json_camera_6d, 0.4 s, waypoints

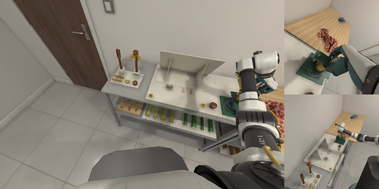R 647 -24 636, -1 58 82, 96 22 -15, 28, tips 15 25 124, 23 68 126, 6 68 125, -10 43 56, -22 42 51. Base. Camera 705, 0 -61 -79
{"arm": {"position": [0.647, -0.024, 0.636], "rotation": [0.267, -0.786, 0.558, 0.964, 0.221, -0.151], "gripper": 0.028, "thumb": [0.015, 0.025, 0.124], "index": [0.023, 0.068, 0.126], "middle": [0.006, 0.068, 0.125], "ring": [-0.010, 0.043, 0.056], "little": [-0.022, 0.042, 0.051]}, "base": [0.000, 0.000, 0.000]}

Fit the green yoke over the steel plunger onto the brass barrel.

{"arm": {"position": [0.647, -0.022, 0.638], "rotation": [0.268, -0.787, 0.556, 0.963, 0.222, -0.151], "gripper": 0.013, "thumb": [0.019, 0.058, 0.111], "index": [0.022, 0.049, 0.119], "middle": [0.005, 0.051, 0.118], "ring": [-0.011, 0.043, 0.056], "little": [-0.021, 0.042, 0.051]}, "base": [0.000, 0.000, 0.000]}
